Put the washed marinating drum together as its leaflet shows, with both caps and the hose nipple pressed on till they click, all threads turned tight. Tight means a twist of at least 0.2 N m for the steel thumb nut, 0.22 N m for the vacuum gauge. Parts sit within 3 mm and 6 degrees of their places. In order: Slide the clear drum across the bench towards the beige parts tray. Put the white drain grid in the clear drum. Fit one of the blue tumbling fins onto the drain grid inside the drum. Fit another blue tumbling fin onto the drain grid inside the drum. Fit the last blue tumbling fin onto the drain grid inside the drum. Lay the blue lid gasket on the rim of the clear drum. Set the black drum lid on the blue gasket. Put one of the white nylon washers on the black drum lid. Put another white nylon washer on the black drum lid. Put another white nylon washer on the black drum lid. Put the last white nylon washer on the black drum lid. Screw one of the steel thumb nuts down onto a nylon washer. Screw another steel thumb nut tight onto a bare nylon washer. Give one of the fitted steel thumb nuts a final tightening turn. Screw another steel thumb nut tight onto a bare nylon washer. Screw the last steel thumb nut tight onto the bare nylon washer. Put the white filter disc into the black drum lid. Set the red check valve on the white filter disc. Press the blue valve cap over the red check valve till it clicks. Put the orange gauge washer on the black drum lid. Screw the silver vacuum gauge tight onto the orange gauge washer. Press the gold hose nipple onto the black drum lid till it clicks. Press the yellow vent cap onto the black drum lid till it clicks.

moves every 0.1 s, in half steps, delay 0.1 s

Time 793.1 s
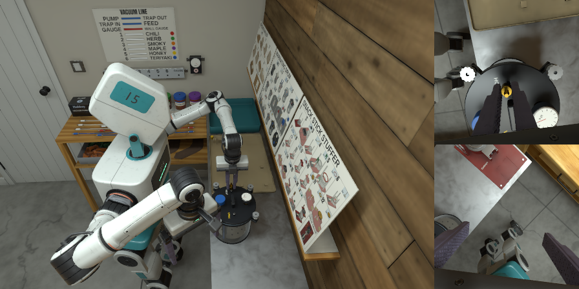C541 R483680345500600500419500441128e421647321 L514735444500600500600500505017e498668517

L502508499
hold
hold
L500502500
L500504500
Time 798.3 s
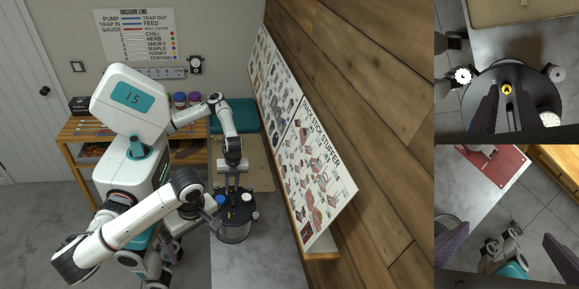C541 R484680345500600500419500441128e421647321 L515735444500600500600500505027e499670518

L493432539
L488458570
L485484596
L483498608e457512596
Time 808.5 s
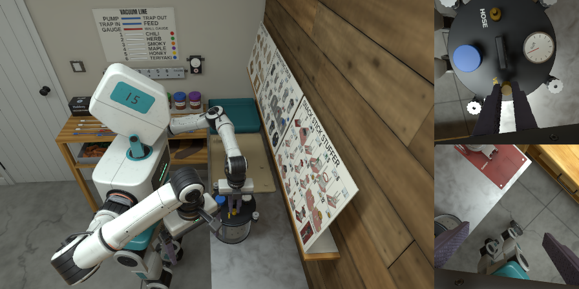C541 R483680345500600500419500441128e421648321 L516734413500600500600500505018e499669486

L500506497
L500508500
L498508501
L498510501
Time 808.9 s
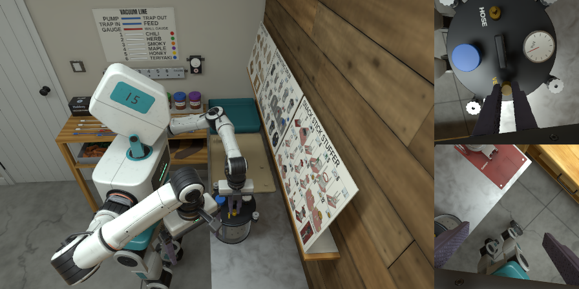C541 R483680345500600500419500441128e421648321 L516735413500600500600500505018e499669486

L500512500
L499510498
L499510498
L499510498
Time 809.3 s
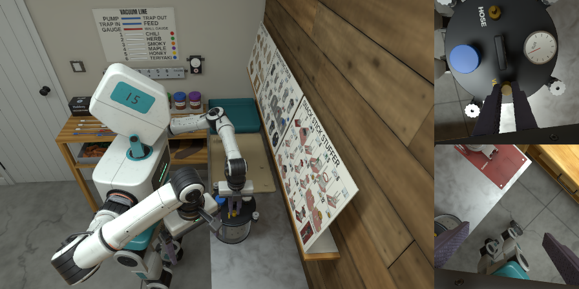C541 R484680345500600500419500441128e421648321 L516737413500600500600500505018e499670486

hold
L500500500
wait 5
L499504498
L499510498
L499514498
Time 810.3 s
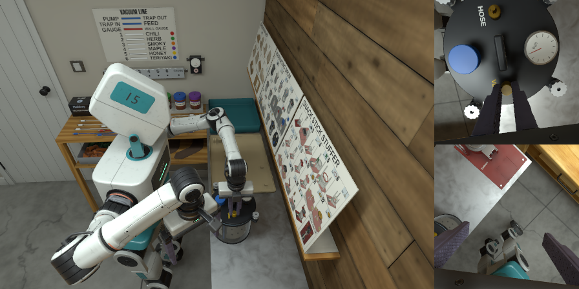C541 R483680345500600500419500441128e421648321 L516738413500600500600500505018e500670486

L499516498
L499516498
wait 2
L499508498
L499502498
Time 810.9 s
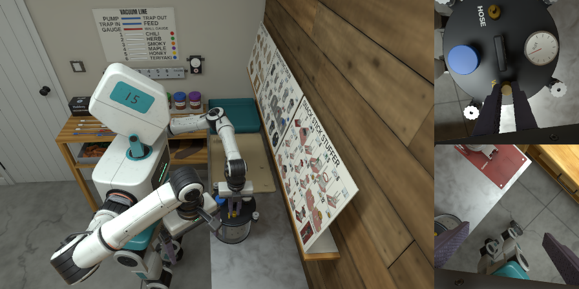C541 R483680346500600500419500441128e421648321 L516738413500600500600500505018e500671486

L499498498
L499494498
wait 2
L500500500
hold
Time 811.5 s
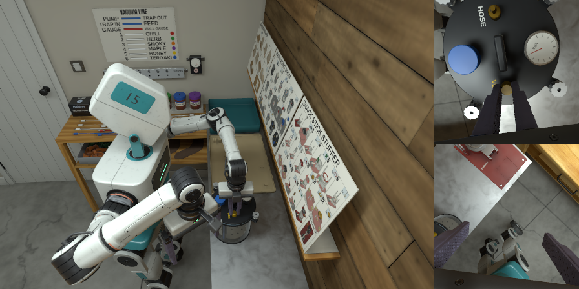C541 R484680345500600500419500441128e421648321 L516738413500600500600500505018e500671486

hold
hold
L500500500500500500510
hold
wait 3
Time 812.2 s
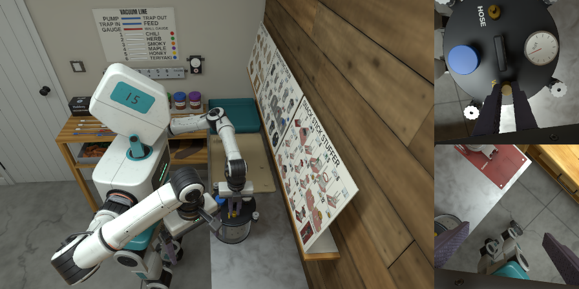C541 R483680345500600500419500441128e421648321 L516738413500600500600500505022e500671486

hold
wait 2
L498468504
L494436509500500500532
L483432534
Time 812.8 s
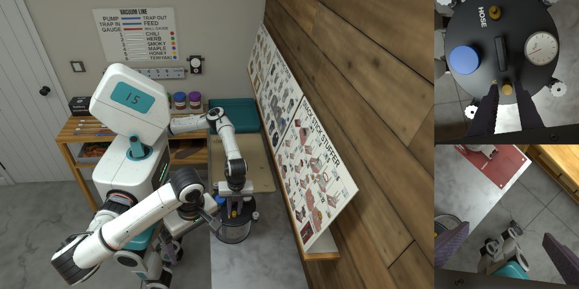C541 R484680345500600500419500441128e421648321 L516735413500600500600500505028e499669487

L471446562
L462458581
L456466590
L454470594
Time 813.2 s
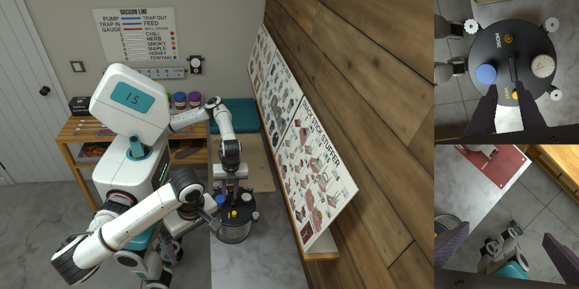C541 R483680345500600500419500441128e421648321 L510723425501600500600499505042e498663499

L454474594
L454478594e473490590
L454484594
L456490587
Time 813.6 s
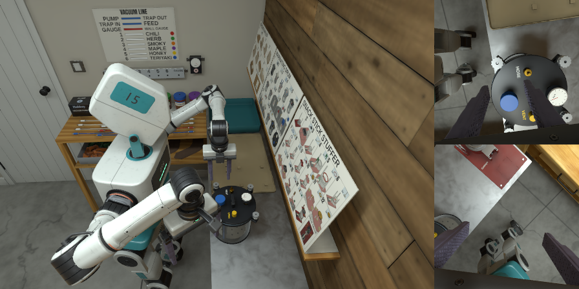C541 R483680345500600500419500441128e421648321 L500717446501600499600499505060e493660520

L463498575
L473500556
L480500538
L491500519
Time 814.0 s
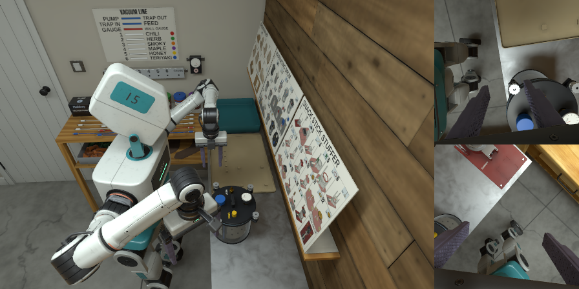C541 R483680345500600500419500441128e421648321 L492716462501600499600499505060e487662536

hold
L500502500
hold
hold
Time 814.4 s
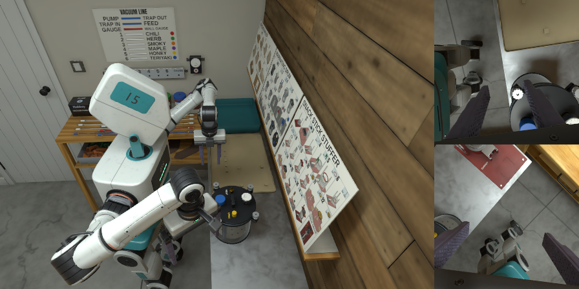C541 R483680345500600500419500441128e421648321 L491716464500600500600500505060e486662538

hold
hold
hold
hold
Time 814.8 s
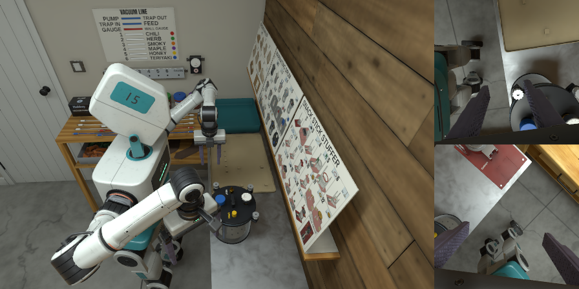C541 R483680345500600500419500441128e421648321 L491716464500600500600500505060e486662538

hold
hold
hold
hold
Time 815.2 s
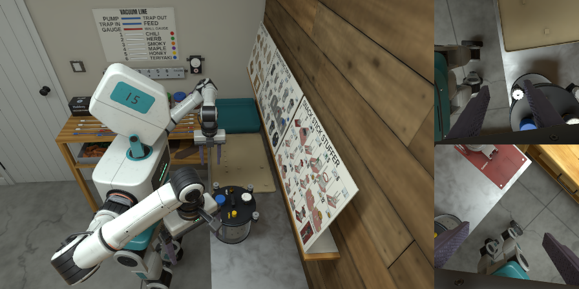C541 R483680345500600500419500441128e421648321 L491716464500600500600500505060e486663538

done
